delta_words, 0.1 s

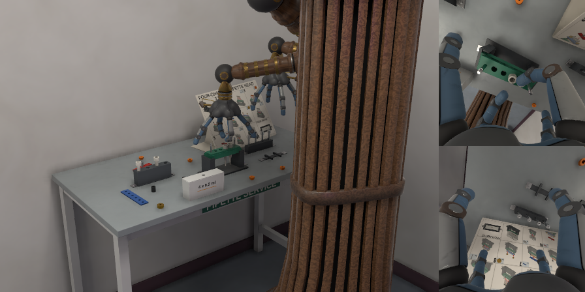R 258 707 2421, 0 100 0, -97 0 -23, 195, tips 0 -110 179, 109 0 179, 0 109 179, -109 0 179. L 17 768 2120, 0 100 -3, -32 3 95, 32, tips 0 26 162, 129 0 170, 0 -26 162, -130 0 169. Base. Camera 909, 0 35 94, 100 1 0

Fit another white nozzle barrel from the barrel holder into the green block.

R right 0 tipaway 0 L left 13 up 30 near 4 tipaway 0 open 1t500500500i514500490m500499500r487500491 B500500500
